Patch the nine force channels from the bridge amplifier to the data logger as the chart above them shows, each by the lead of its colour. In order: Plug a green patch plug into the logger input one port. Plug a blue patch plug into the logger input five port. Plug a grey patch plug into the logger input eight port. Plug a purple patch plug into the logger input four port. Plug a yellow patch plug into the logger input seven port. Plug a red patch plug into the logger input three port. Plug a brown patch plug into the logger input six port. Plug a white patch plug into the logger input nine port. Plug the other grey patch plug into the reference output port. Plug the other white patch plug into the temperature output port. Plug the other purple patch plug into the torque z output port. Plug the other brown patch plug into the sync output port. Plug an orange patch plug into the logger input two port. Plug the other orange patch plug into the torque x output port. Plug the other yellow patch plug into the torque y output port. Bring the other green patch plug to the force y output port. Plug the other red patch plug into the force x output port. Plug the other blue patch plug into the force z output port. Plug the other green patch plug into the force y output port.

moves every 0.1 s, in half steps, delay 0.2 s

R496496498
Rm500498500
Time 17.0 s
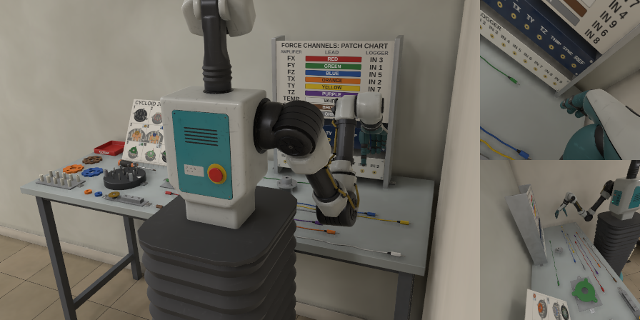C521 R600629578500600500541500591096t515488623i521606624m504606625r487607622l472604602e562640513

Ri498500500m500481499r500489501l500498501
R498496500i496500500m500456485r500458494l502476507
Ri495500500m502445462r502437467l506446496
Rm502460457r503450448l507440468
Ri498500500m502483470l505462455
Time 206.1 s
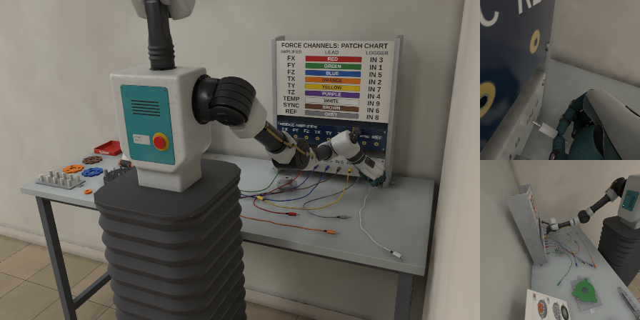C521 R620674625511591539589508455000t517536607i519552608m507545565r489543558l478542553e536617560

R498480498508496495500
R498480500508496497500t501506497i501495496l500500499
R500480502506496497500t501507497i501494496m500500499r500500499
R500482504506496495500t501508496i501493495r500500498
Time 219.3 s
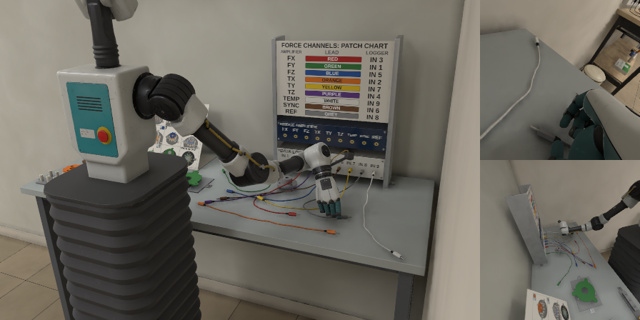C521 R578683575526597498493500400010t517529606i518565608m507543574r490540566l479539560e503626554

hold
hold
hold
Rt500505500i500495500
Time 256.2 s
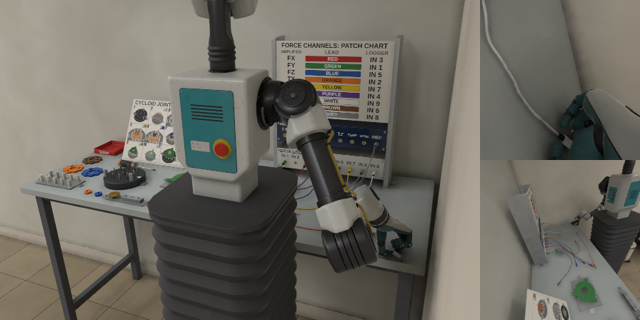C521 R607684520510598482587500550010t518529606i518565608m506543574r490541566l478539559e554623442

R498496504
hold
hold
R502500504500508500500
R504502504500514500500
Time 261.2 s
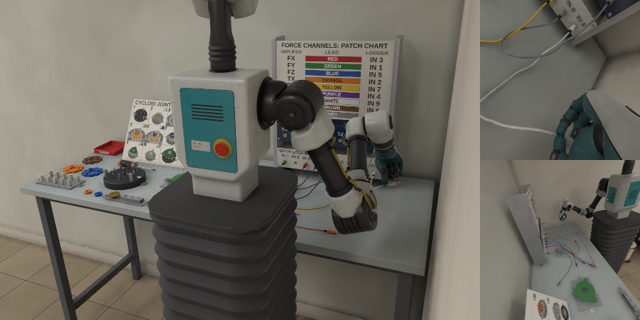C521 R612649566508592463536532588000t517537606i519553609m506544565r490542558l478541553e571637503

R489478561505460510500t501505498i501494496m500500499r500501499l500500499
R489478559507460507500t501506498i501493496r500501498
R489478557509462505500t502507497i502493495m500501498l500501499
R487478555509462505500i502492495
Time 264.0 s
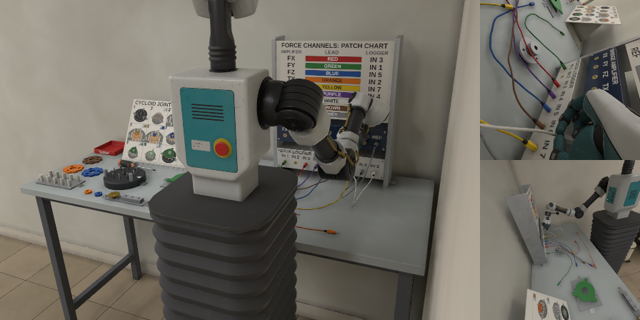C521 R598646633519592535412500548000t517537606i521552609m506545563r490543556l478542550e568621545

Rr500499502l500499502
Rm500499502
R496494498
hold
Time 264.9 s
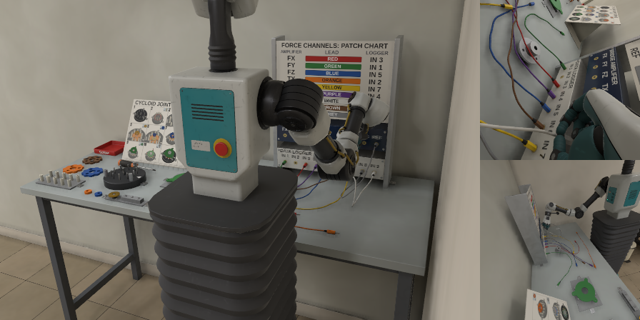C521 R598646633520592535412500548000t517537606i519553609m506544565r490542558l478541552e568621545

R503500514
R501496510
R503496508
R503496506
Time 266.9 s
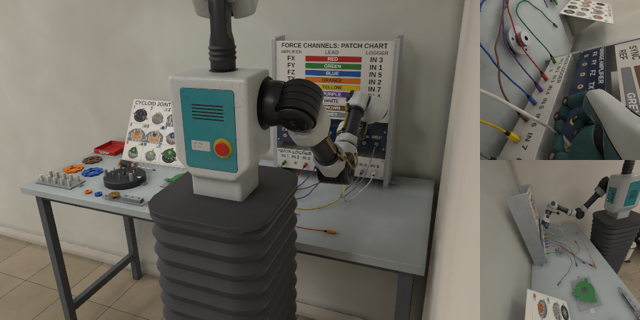C521 R600640636527585546413500550000t519536607i523552609m506545563r489543556l478542551e567623543

R500498504
hold
hold
hold
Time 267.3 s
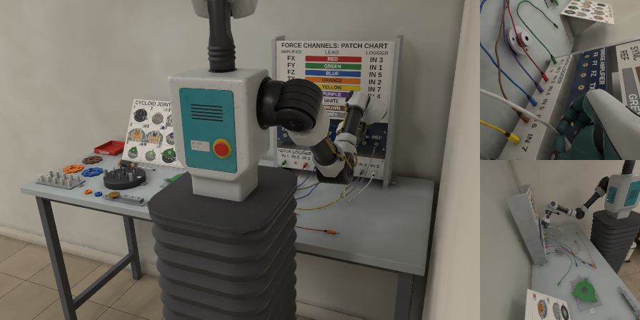C521 R599640636526585546413500550000t517536607i519553609m507545563r489543556l478542551e567623543

hold
R498494504
R501494510
R503494514
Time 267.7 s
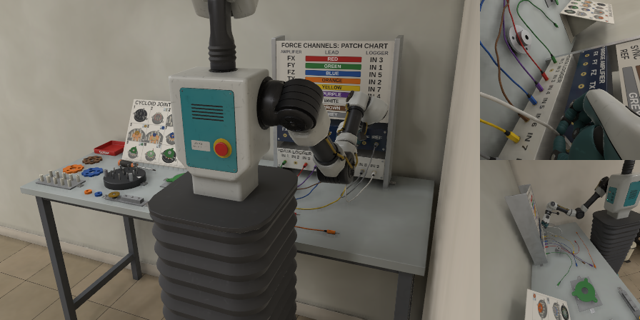C521 R600641636526585546413500550000t517536607i519553609m507545563r489543556l478542551e567622543

R506494518
R508494519
R508494521
R508494519
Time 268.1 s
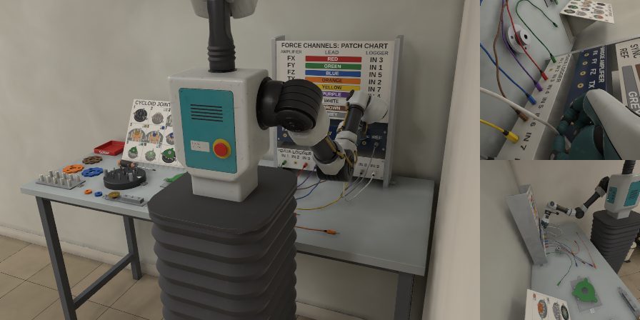C521 R600640637526585545413500550000t518536606i519553609m506545563r489543556l478542551e567621545

R505492516502502500500
R505492514
hold
hold
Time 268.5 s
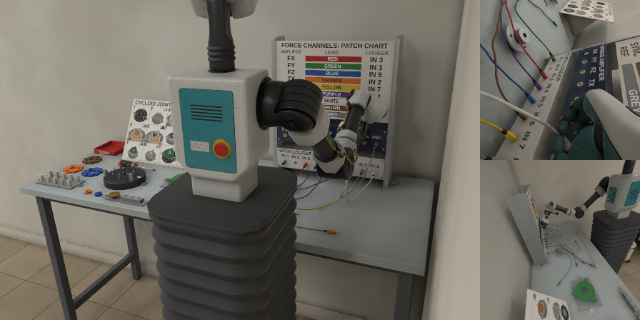C521 R600641638526585545413500550000t518536606i519553608m506545563r489543556l478542551e567620546

R503492506
R500494500
R498494496
R495494492
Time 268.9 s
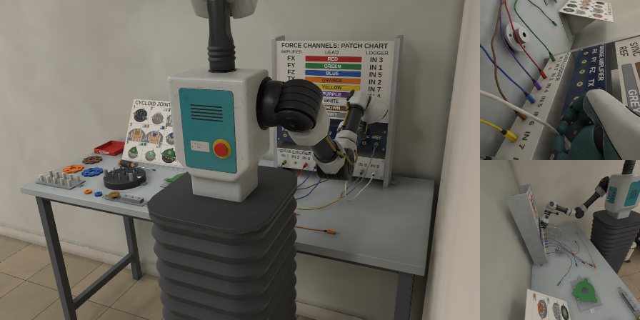C521 R600641638526585546413500550000t518536606i519553608m506545563r489543556l478542551e567621546

hold
R495496494
hold
hold
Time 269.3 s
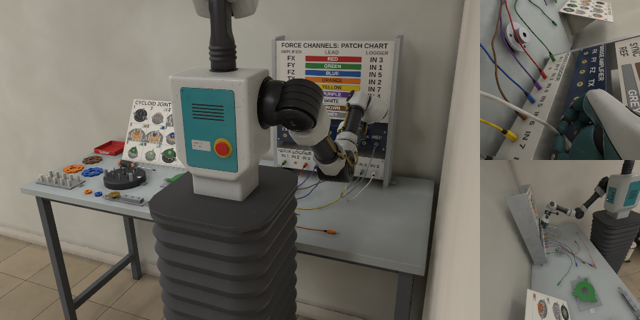C521 R600641638526585546414500550000t517537606i519553609m507545563r489543556l478542551e567622544

R496494500
R498494504t502505497i501495496m500500502r500499502l500499501
Rt501498499i500504498m500499504r500499504l501499503
Rt501493502i499511499m500499509r500498508l501498507
R498496502t500493500i498511499m500499505r500499505l500499505
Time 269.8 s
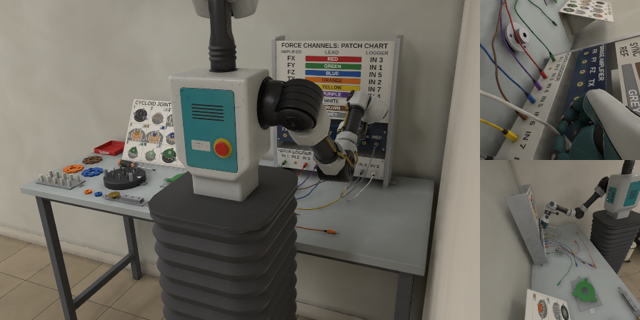C521 R600640638526585546414500550000t517536606i519554608m507545565r490542558l478541552e567621545

Rt500494500i499508500l500499503
Rt500498499i500502500m500499504r500500502l500500503
R496494498m500500504l500500503
R493484493r500500502l500500504
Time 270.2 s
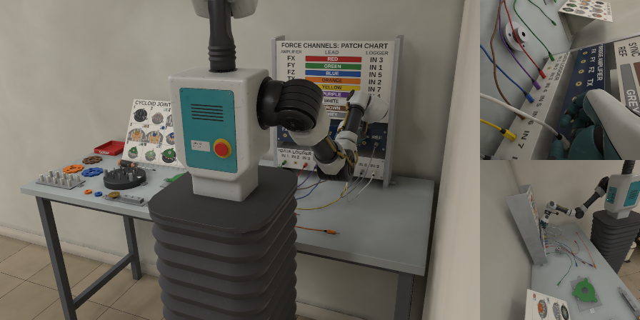C521 R601640638527584546414500550010t517529606i518565607m507544570r490541563l479539557e567621545

R491472485l500500504
R486462473r500499501l500500502
R478454456l500500499
R472450440
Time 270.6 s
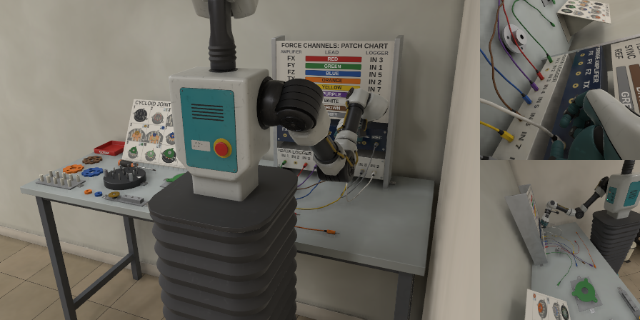C521 R600637637527585546414500550010t518529606i518564608m507544574r490541565l479539561e567622544

R468456431
R468470431
R468482439
R475488450
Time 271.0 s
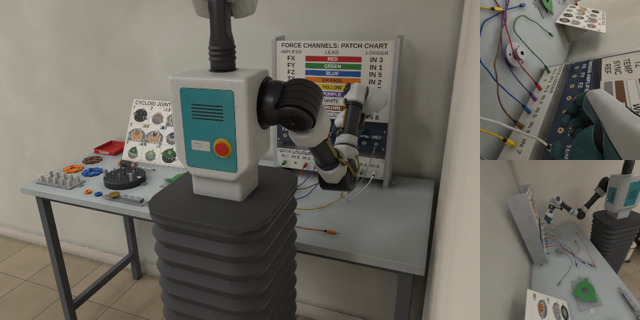C521 R595628625527584546414500550010t518529606i518564608m507544574r490540566l478539560e567626538

R483492467
R491494485
hold
hold
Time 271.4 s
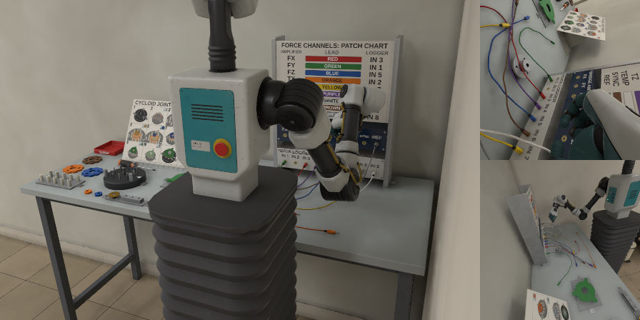C521 R591627616527585546414500550010t518529606i518564608m507544574r490540566l478539560e568630531

hold
B500504500
B500512500
B500521500
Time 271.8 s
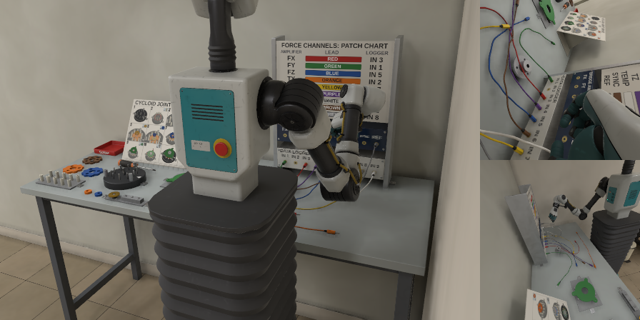C521 R591627616526585546414500550010t518529606i518564608m507544574r490540566l478539560e567630530

B500529500
B500537500
B500544500
B500550501
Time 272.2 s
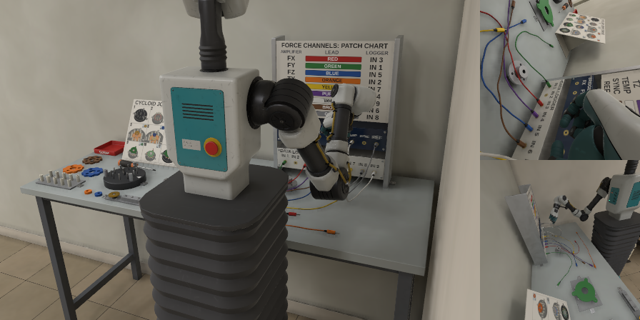C521 R580627621526585546414500550010t518529606i518564608m507544574r490540566l478539560e556631536

B499556501
B499560500
B500563500
B500567500
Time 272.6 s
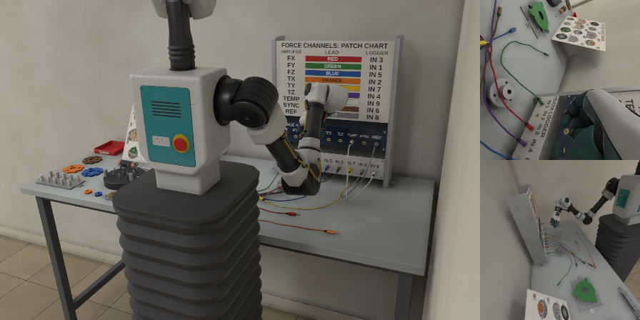C521 R561627629526585546414500550010t518529606i518564608m507544574r490540566l478539560e541631542

B499567501
B499569501
B500568500
B500565500
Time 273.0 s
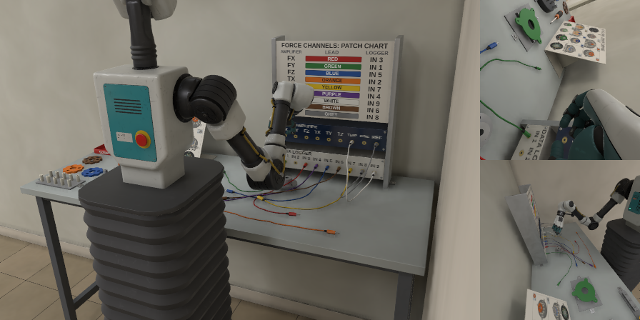C521 R536627641526585546413500550010t518529606i518564608m507544574r490540566l478539560e516631553

R500498498 B500562500
B499558501
B499552501
B500547500
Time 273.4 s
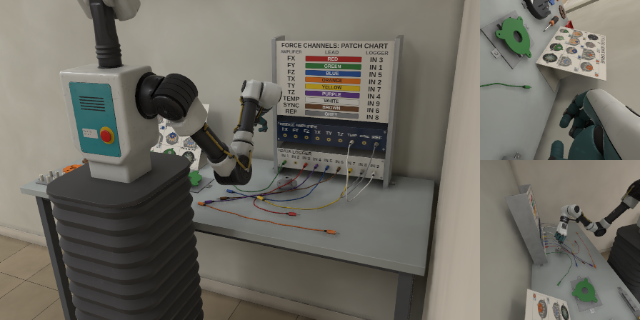C521 R511627652526585546413500550010t518529606i518564608m507544574r490540566l478539560e491630564

B500539500
B500532500
B500524500
B500515500
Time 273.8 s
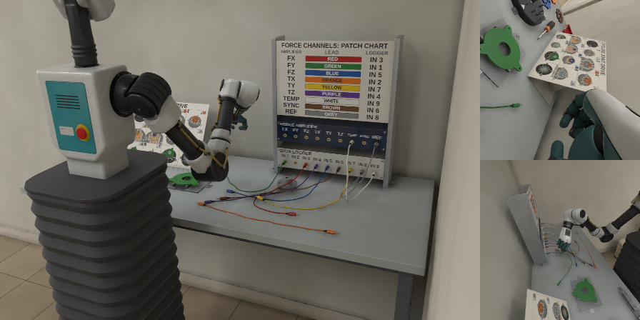C521 R492627660526585546413500550010t518529606i518564608m507544574r490540566l478539560e470631574

hold
hold
hold
hold
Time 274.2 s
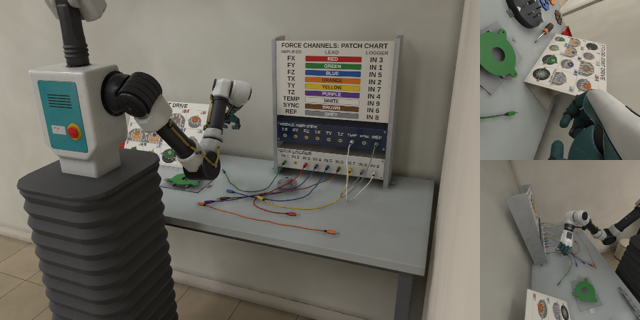C521 R488627662527585546413500550010t518529606i518564608m507544574r490540566l478539560e466631575

hold
hold
hold
hold
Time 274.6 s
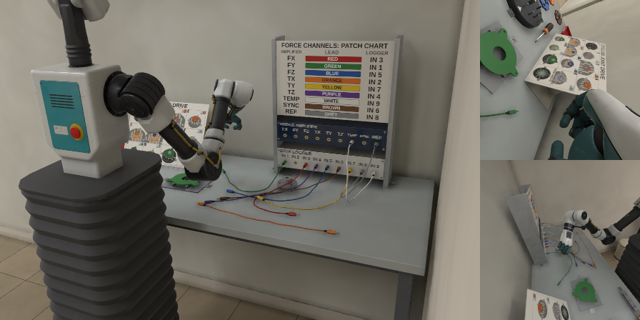C521 R489627662526585546413500550010t518529606i518564608m507544574r490540566l478539560e466631575

hold
R498496496498504504500
R495496494495508507500
R493496495491516513500
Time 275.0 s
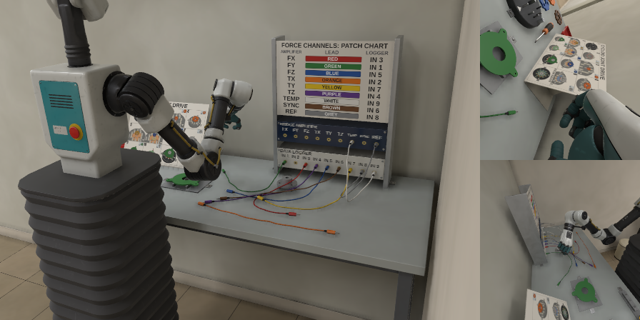C521 R489627661526585546414499551010t518529606i518564608m507544574r490540566l478539560e466631575

R493496495488520517500
R493496491484524520500
R493496487482526522500
R490498481482528524500
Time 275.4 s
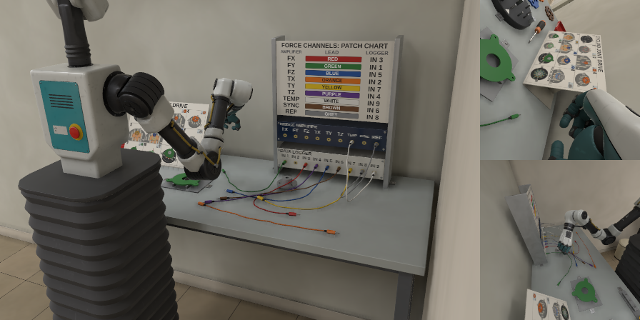C521 R488627660522590538420495559010t518529606i518564608m507544574r490540566l478539560e466630576

R490500475484528524500
R487504469482530524500
R485508463482530524500
R482514455482528524500
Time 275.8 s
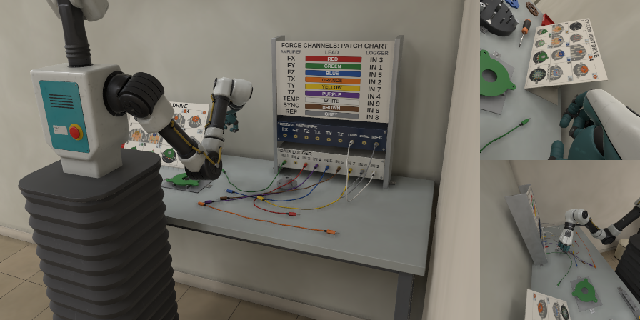C521 R486628655512597521436491576010t518529606i518564608m507544574r490540566l478539560e467631574

R479522448482528524500
R474534438482528526500
R472546432484528526500
R469560424484526524500
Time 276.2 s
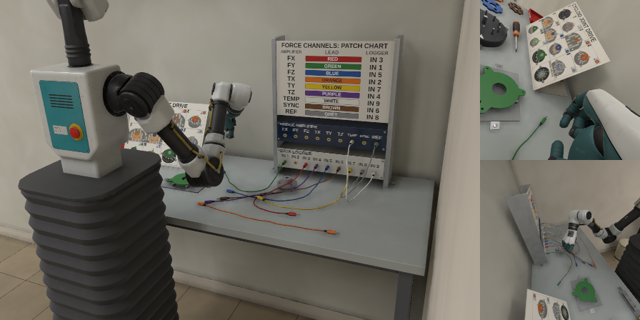C521 R482632645498600508453492588010t518529606i518564608m507544574r490540566l478539560e469634565

R469570421484524522500
R467580425486522517500
R469588428487520515500
R472592436491516513500
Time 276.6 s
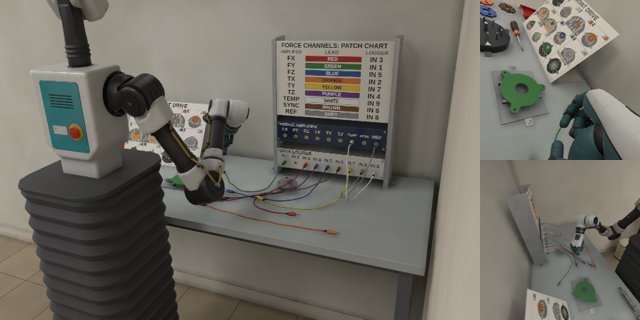C521 R477644631485599500468495595010t518529606i518564608m507544574r490540566l478539560e469637548

R475596442493512511500
R479594450493508509500
R482588459495506507500
R488572475
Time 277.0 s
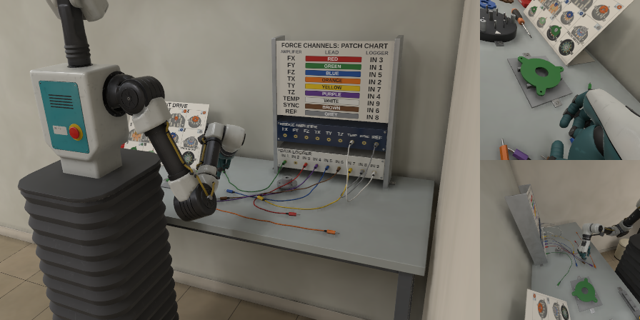C521 R471665617476597496479499598010t518529606i518564608m507544574r490540566l478539560e463639524

R493554487
R496528496
R498510500
hold
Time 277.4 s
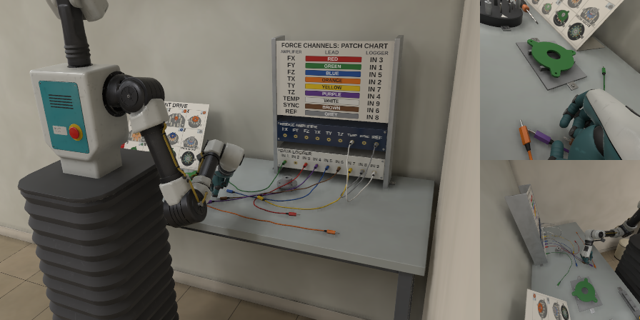C521 R469676613475597495480500598010t518529606i518564608m507544574r490540566l478539560e458639520

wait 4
R498498504
hold
hold
hold
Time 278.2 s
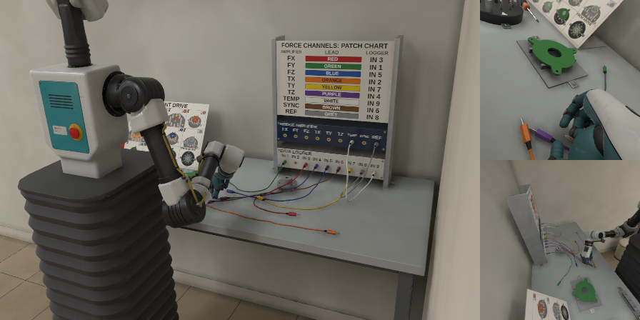C521 R469677614475597495480500598010t518529606i518564608m507544574r490540566l478539560e457640520

R498510500500504500500
R496522500500508500500
R494530501
R496532502500504500500
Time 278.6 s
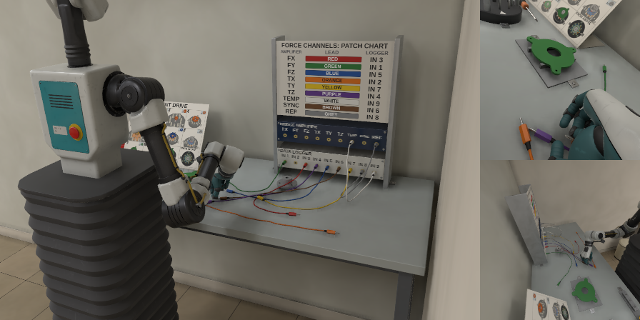C521 R469679614474597496483500598010t518529606i518564608m507544574r490540566l478539560e456640520

R498526502
R500518500
hold
R498502502
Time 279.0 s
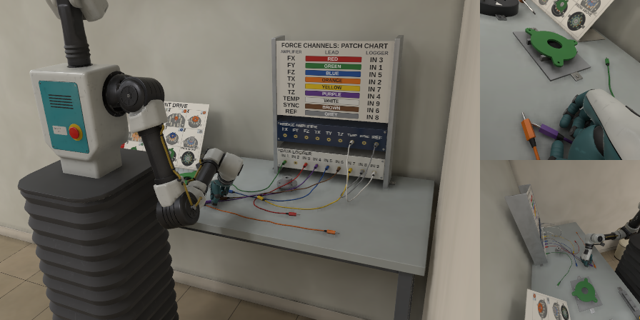C521 R469684614474596496484500599010t518529606i518564608m507544574r490540566l478539560e453641521

hold
Rt500500501
hold
Rt500505500i500495500
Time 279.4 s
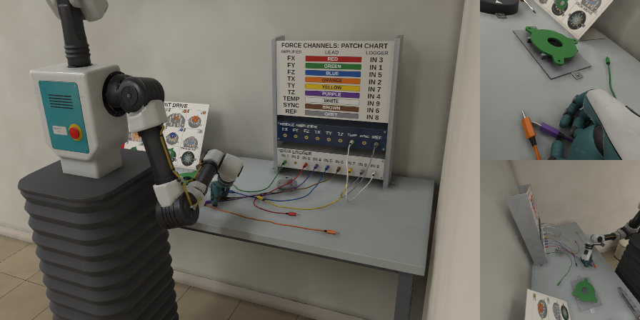C521 R469685614474597496484500599010t518529606i518564608m507544574r490540566l478539560e453641521

Rt500505500
hold
Ri501495500
hold
Rt500502500i501495500
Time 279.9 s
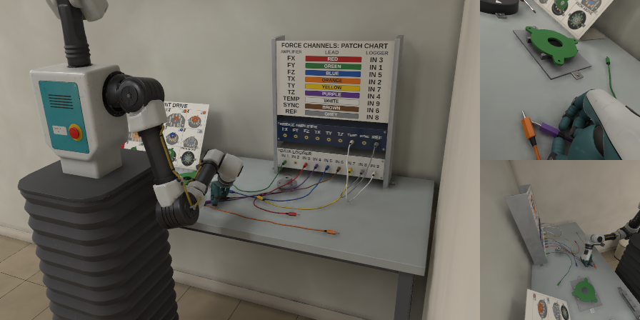C521 R469685614474597496484500599003t518534606i518560608m507544574r490540566l478539560e452641521

Rt499503500i500495500
Rt500499500i499500500
Rt500501499i500499499m500500499l501500499
Rt501503498i501497498m500500497r500500497l501500497
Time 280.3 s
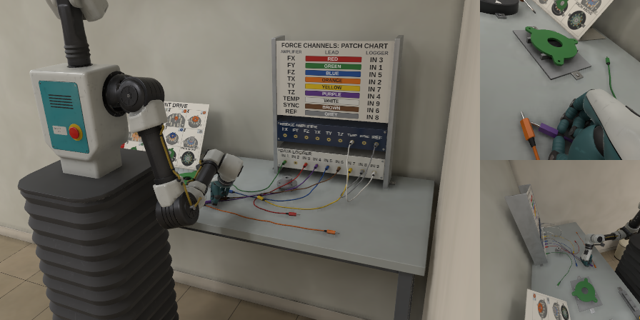C521 R469685614474597496484500599000t518535606i519554608m507544574r490540566l478539560e452641521

hold
R498498500t500505498i501495498m500500497r500500497l501500497
Rm500500497r500500497l500500497
Rt500506497i501494497m500500497
Rt500504499i500496499m500500497r500500497l500501498
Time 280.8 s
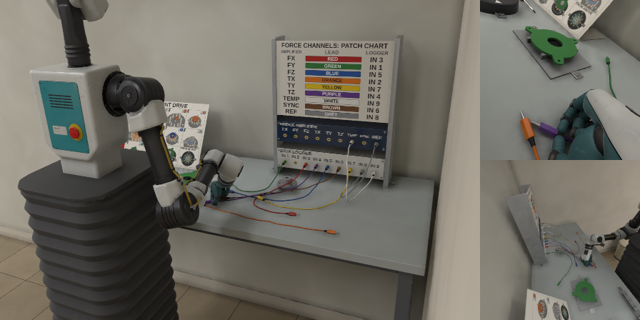C521 R469685614474597496484500599000t518536606i519554607m507544570r490540562l479539556e452641521

Rt500503499i500497499m500500497r500501498l501501498
Rm500500497
R500488502t501504498i501496498m500500497r500501498l500501498
R502468502t500503499i500497499r500501499
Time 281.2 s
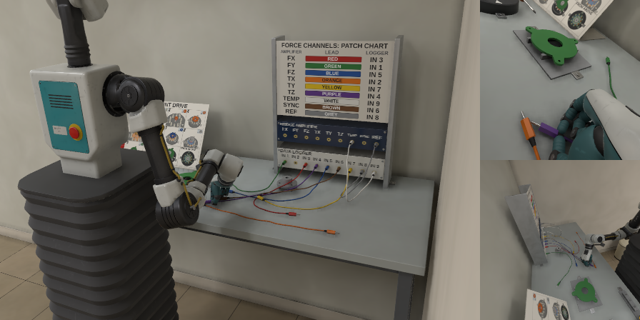C521 R469685614474597496484500599000t518536606i519554608m507544567r490540559l479540554e452641521

R508442503
R518420504500502500500m500500501r500502500
R535406505500510500500l500500501
R555400505502522500500
